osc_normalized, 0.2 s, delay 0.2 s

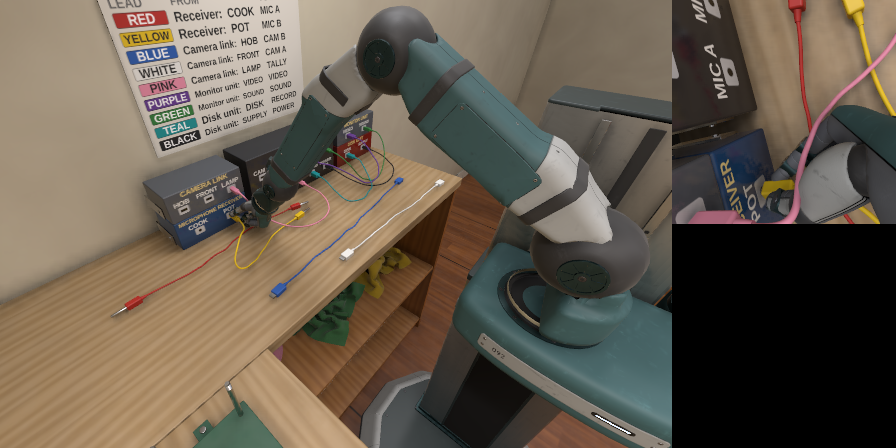R 148 -689 42, 38 -89 -26, -37 11 -92, 0, tips 10 39 124, 15 61 126, 7 44 63. Base. Camera 479 -41 540, -59 -52 -62, -66 75 0

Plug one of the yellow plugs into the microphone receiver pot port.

[-0.010, -0.003, -0.010, 0.000, 0.000, 0.000, 1.00, 0.000, 0.000, 0.000, 0.000, 0.000, 0.000, 0.000, 0.000, 0.000, 0.000, 0.000, 0.000]
